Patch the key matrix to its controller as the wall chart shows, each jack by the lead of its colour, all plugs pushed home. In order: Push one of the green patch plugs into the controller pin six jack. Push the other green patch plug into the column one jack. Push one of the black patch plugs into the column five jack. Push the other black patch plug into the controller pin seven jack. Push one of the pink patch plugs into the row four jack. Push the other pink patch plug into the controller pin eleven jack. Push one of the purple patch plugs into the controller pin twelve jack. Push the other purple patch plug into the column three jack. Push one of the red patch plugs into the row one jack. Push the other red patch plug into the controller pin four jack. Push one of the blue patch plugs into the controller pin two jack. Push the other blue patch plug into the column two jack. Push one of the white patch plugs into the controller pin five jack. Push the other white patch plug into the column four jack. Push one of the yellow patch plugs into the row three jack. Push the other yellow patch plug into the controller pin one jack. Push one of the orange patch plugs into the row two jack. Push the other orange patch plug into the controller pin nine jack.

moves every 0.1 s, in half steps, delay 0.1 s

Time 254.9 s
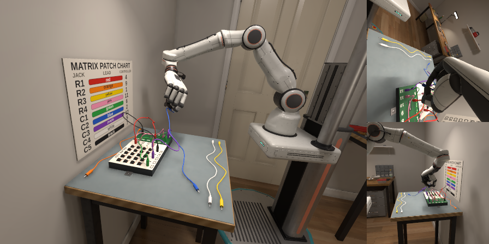C520 R485557449462589474551497414000t525553654i526577656m509564589r486561579l468560572e583466472

R445484487480538534500
R447488486484538537500
R447492486487538539500
R447496486490538540500
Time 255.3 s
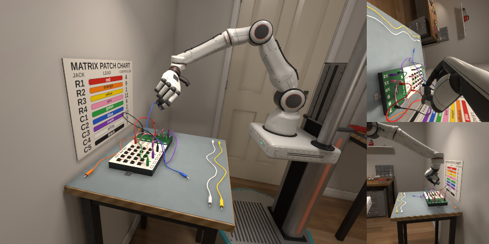C520 R470554446434572480526497404000t525553654i526577656m509564589r486561579l468560572e590460471

R446502485492538539500
R451512486494534535500
R461522487497530531500
R472534491498524524500
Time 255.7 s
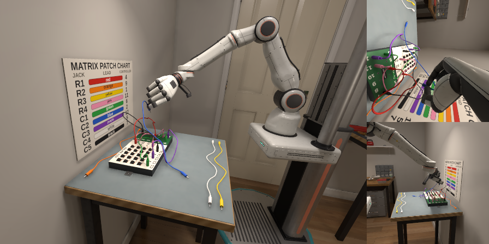C520 R459556444417555494505496400000t525553654i526577656m509564589r486561579l468560572e592459468

R483544494500516516500
R495552498
R502558499502502503500
R503558501t504521488i505479485
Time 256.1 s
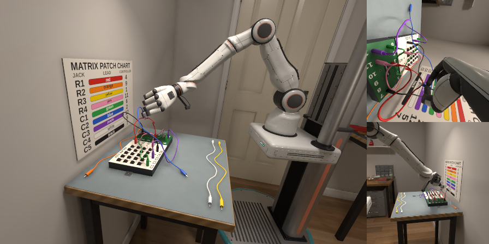C520 R456568443413549500498497400000t525553654i526577656m509564589r486561579l468560572e586462467

R503558501t503517491i504482488m500500499r500501498l500500499
R503556501t501514493i503486492m500501497l500501498
R503554501t500511495i502489494m500501498
R504550500t501511495m500500501l501500500
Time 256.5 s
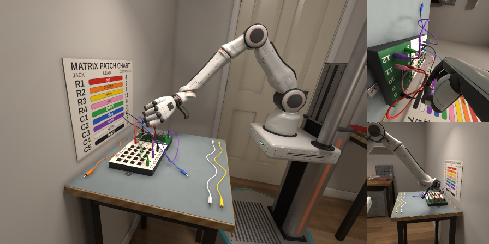C520 R456579443413549500498497400000t525553654i527577657m509565586r486562578l468561571e579468468

R504542500r499500501l501499501
R503528501
R503516501
R503504501
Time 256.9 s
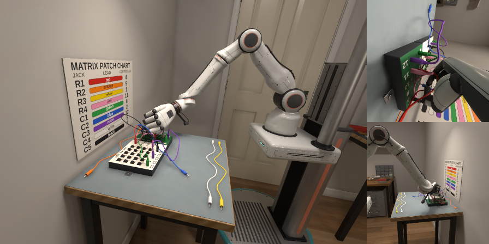C520 R456586443413549500498497400000t524553654i526577657m509564588r485561579l468560572e576472468

R503500501
hold
hold
R496498497
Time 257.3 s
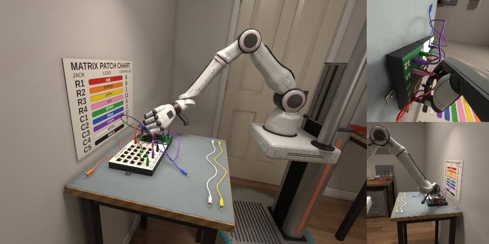C520 R456586443413549500498497400000t524553654i526577657m509564588r485561579l468560572e576472468

R493500495503500501500
R494504494
R498506497502500499500
R503504501
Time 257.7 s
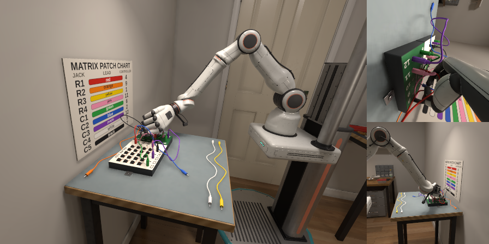C520 R455587442413549501498499400000t524553654i526577657m509564588r485561579l468560572e575473468

R508506502t502514493i503486492m500500501l501500501
R511506503t503516492i504484491
R514504504t503519490i504481489
R515504506t504521489i505479487
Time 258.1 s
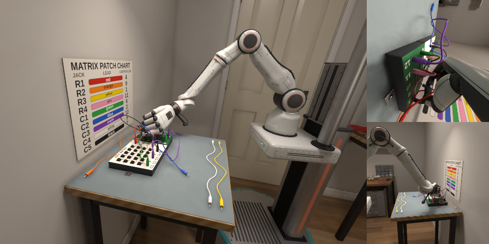C520 R456587443413549501498498400000t523553654i526577657m509564589r485561579l468560572e575472468

R513506507t504523487i505477485
R510502501498500501500
R510502497t504524486i505476484
R508506498497500499500t505525486i506475484
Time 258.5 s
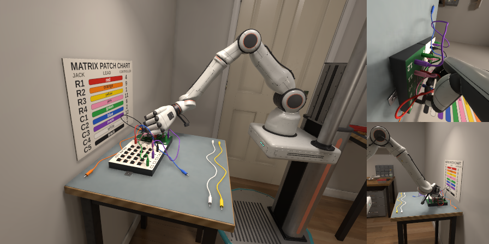C520 R457588443413549501498498400000t523554655i526577658m509564589r485561579l468560572e575472468

R506506499i505475483
hold
hold
R504506500
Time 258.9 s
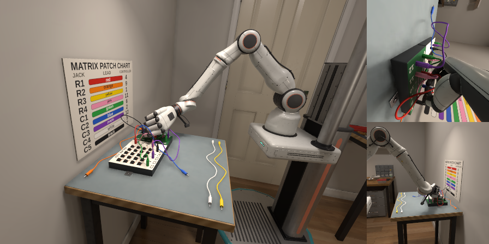C520 R458589443413549500498497400000t523554655i526577658m509564589r485561579l468560572e575473468

hold
R506508499
hold
R506508499
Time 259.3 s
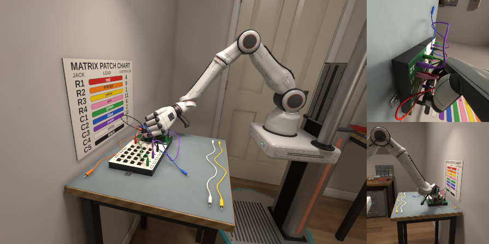C520 R458589443413548500498497400000t522554655i526577658m509564589r485561579l468560572e575473468

hold
hold
R504510500
R507514501
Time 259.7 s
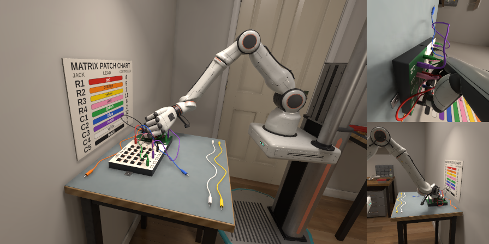C520 R458589443412548500498497400000t522554655i526577658m509564589r485561579l468560572e575473468

R507520501
R507524501501500497500
R509526500
R509530500
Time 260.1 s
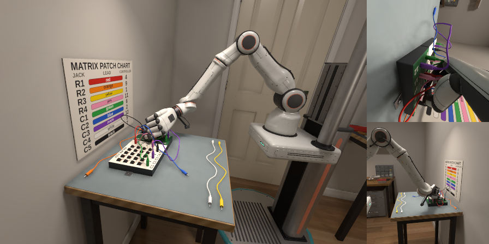C520 R458591443413549500498497400000t522554655i526577658m509564589r485561579l468560572e574474468

R511532499500502496500
R511534499
hold
hold
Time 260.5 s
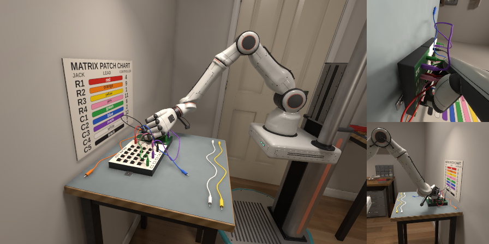C520 R458592443413550501497496400000t519554654i526577658m509564589r485561579l468560572e573474468

hold
R506520499t508522491i504477487m500499501r500499501l501499501
R504510500501498502500t505504508i500496505m500498507r501497504l501498505
R502490499502498503500t505479519i497519515m500497511r501496511l501497509
R500472500502500503500t499469519i496531516m500499509r500498507l501497510
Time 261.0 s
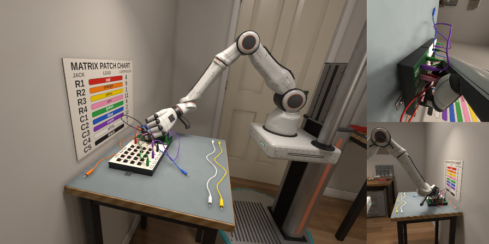C520 R460591443414550500498497400000t522551664i525580666m509562596r486558584l469557577e575473468

R502456499501500502500t498464513i496534511m500500506r500499504
R521450500500500496500t500482505i498520505m500501507r500500503l501499503
R539446501499500487500t502490501i499507502r500499504l501500502
R553446500500498475500t502496500m500500503r500500503
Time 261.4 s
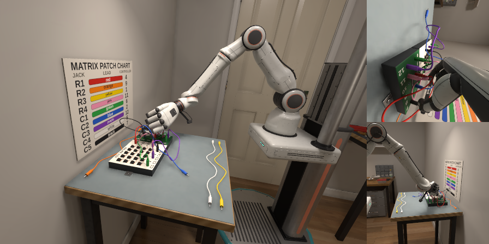C520 R463581442416554500498497400047t522519677i521614678m509562605r486557591l470555584e582466467

R559446499500498468500t500498499r500500503
R559446499498500464500
R556446494497502463500t499501500
R550440488499504462500t500502500
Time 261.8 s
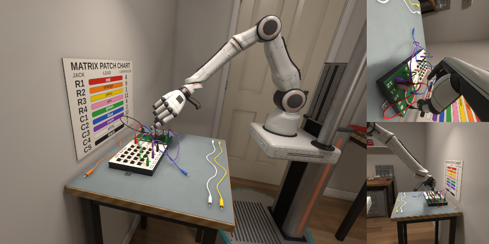C520 R477571441432573499497496400048t522518676i521613678m509562606r486557594l470556585e596456466

R541434475499508466500
R536428462499512469500
R528428448500516470500
R523430434498520471500
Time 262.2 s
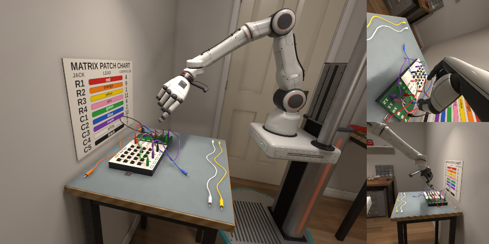C520 R486557434451587504488497401047t522519676i521613678m509562606r486557594l470556585e607451462

R520438425496522472500
R522450421493524472500
R526468415492526470500
R526486407489528467500
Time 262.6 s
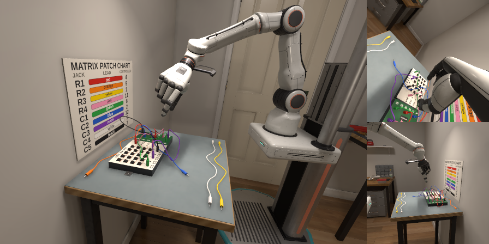C520 R492547414476597507467499406047t522519676i521613678m509562606r486557594l470556585e610450457

R526512407487530468500
R525536413486530471500
R523554418485528474500
R524566427485524477500
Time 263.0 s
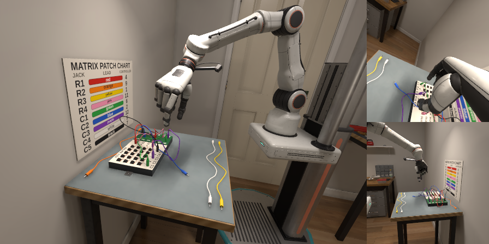C520 R498556394499600501447501415047t522519676i521613678m509562606r486557594l470556585e604452451

R522578437484522479500
R520582450487518484500
R513578465490514490500
R508568482493508495500
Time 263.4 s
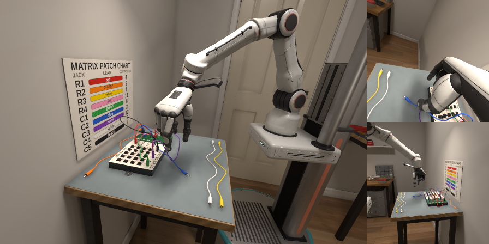C520 R502572384510599494438501421047t522519676i521613678m509562606r486557594l470556585e596457446

R506550494495504498500
R504530500
R502512503
hold
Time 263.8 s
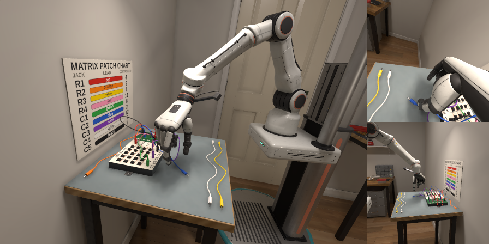C520 R502580382511599491437500422047t522519676i521613678m509562606r486557594l470556585e593459444

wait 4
R502496503
hold
hold
hold
R504492503
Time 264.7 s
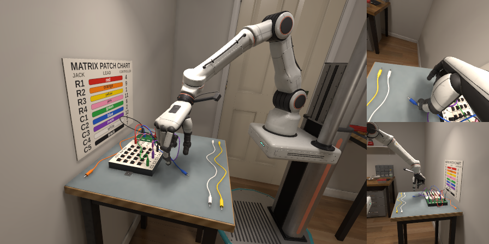C520 R502580383511599491437500423047t522519676i521613678m509562606r486557594l470556585e593459445

R505488504498502497500
R507494508493506492500
R510506513489508488500
R515522519484512484500
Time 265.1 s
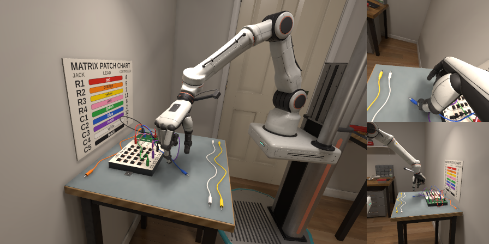C520 R503579384516598486434500425047t522519676i521613678m509562606r486557594l470556585e593459446

R521536521479516479500
R522542522478516478500
R520544523478514478500
R517542518481512483500
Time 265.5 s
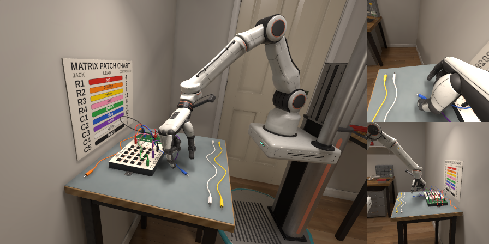C520 R508588387528591469426500433047t522519676i521613678m509562606r486557594l470556585e586463449

R512538514487510489500
R509528509493506495500
R505518504496502497500
hold
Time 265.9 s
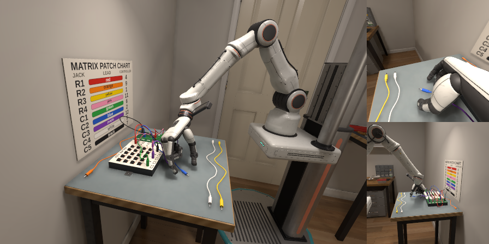C520 R510595388532586461423500437047t522519676i521613678m509562606r486557594l470556585e582466450

hold
hold
hold
R501504502t500503497i500495491
R500510500t500508489i501490481
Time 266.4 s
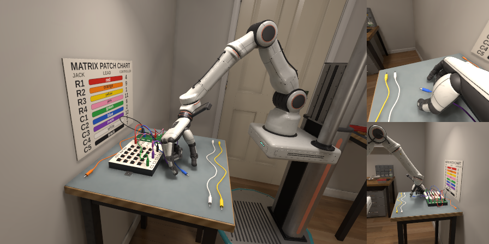C520 R510595388532587461423500436044t522520676i521611676m509562606r486557594l470556585e582467450

R502514499500498500500t501512479i502489480
R502514499500496500500t500506486i502490488
R502516499500496500500t501502491i502490496
R500518500500496500500t501505497i501489500
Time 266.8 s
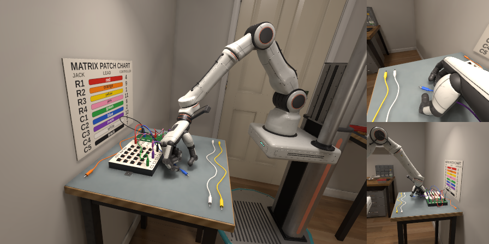C520 R510599388533587462425501434025t523531657i524594656m509562605r486557594l470556585e579469449

R501516502t502511497i501495500
R501514502i500495500
R501512502t501507499
R501508502t500502500i500497500
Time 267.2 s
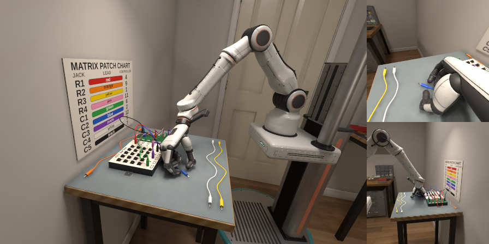C520 R510603388533587463425500434011t525542655i525588657m509561605r486557594l470556585e577472449

R503504501t500501500
Rt500502500
Rt500504500
Rt500505498i501494498m500500498r500500498l500500498
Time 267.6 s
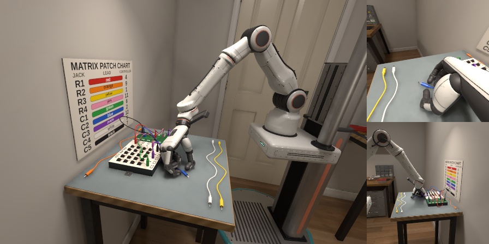C520 R509603388533587463425500434008t525545655i525587656m509561605r486557594l470556585e576472449

Rt501510496i502488495m500500496r500500496l500500496
R506500499t502517492i504481491m500500495r500500496l501500496
R507498496t502521490i504480489m500500495r500500496l501501496
Rt502517492i503484492m500500495r500500496l501501496
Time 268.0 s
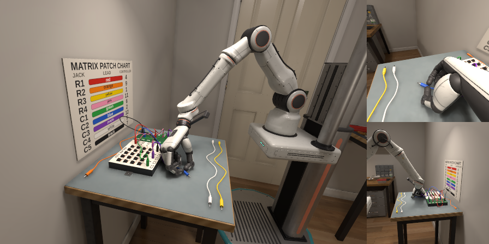C520 R510603387533587463425500434000t525551652i527578653m509561600r486557589l470556580e577472449

Rt502514494i502487495m500500496r500500496
R503498501t502511495i502490497m500500496r500501496l500501497
Rt501510496i501491497m500500496r499501496l500501497
Rm500500496r499501496l500501497
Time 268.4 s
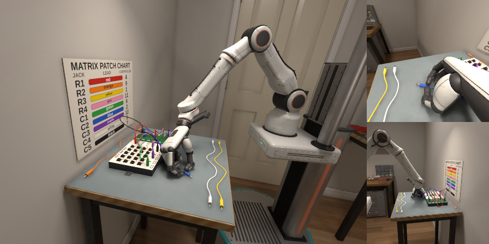C520 R510603387533587463425500434000t525552654i527577655m509562593r486557583l470558576e577472448

Rt501511495i501489495m500500496r499501496l500501497
R501496502t502514494i503487493m500501497l500501497
R501490502t502517492i503484491m500502498r500502498l500501498
R501478502m500502498r500502499l500501499
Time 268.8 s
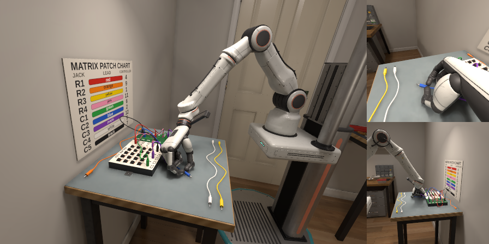C520 R510602387533587463425500434000t525552654i529577656m509563590r486558580l469559573e577471449

R501468502t501513494i500488493m500502498r500502498l500501499
R501466502t501512495i499489494r499502499
R503472501
R503484501t502514493i501486493m500500501
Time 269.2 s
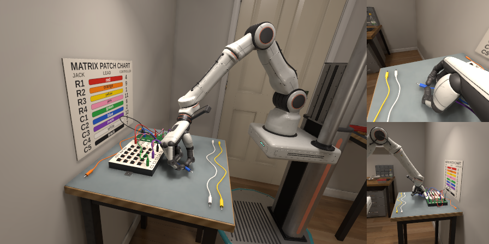C520 R510596387533587463425500434000t524553655i528577657m509565588r485561579l468560572e580468449

Rt502512494i501488494r500501500
hold
hold
R501504502t502512494
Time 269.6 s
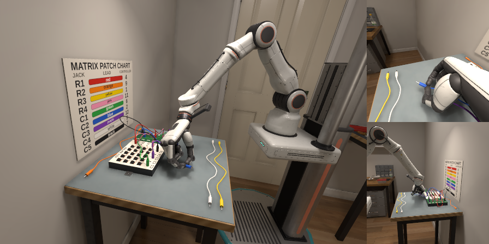C520 R510596387533587463425500434000t524554655i527575656m509565589r486561579l468560572e581468449

R501512502
R501522502
R503528501
R503524501
